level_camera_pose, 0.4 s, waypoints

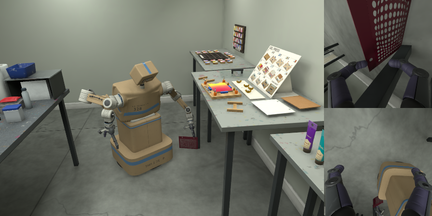R -418 874 1450, -8 99 11, -65 -14 75, 126, tips 0 -87 138, 0 87 138. L 258 1269 2107, 14 75 -65, 21 62 76, 45, tips 0 31 130, 0 -31 131. Base. Camera 1412, -2 40 92, 100 6 0
R396718612492599511435486575126t500500500i500500500 L565817777514575435521562576045t500500500i500500500 B500500500

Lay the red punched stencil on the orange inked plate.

Rt500499500 L565818779514572432520565573042i500503500
